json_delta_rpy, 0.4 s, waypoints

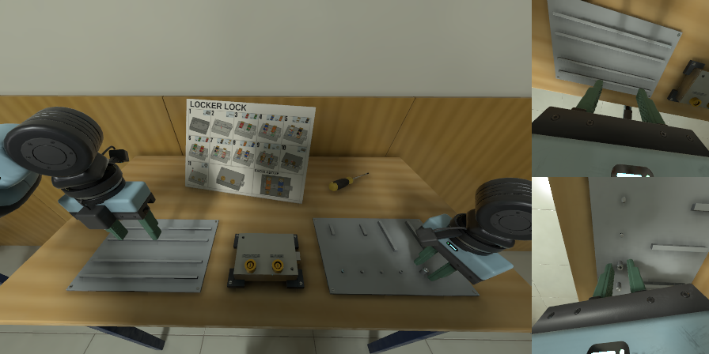R 382 -364 32, 0 0 -100, 96 27 0, 24. L 411 261 126, 0 0 -100, 0 -100 0, 60. Base. Head 0 40. Camera 208 0 445, 77 0 -64, 0 -100 0

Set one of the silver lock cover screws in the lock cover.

{"right": {"position": {"x": 0.0, "y": 0.0, "z": 0.1}, "rotation": {"roll": 0.0, "pitch": 0.5, "yaw": 0.0}, "grip": 0.05}, "left": {"position": {"x": -0.2, "y": -0.3, "z": 0.0}}, "base": {"forward": -0.1, "left": -0.1, "turn_left": 0.0}}
